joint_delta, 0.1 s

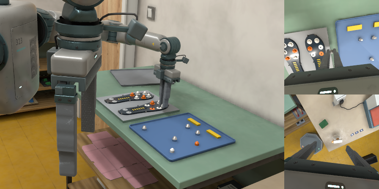R joints 4 125 3 123 -56 78 -152, 394 -455 321, 0 0 -100, 0 -100 0, 128. L joints 73 61 -77 105 -99 91 -102, 567 391 62, 0 0 -100, 57 -82 0, 15. Torso joints 722. Base. Camera 503 -921 595, -2 93 -36, 100 5 7

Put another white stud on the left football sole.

R499500500500500500500500 L483554504489502480438485 B500500500
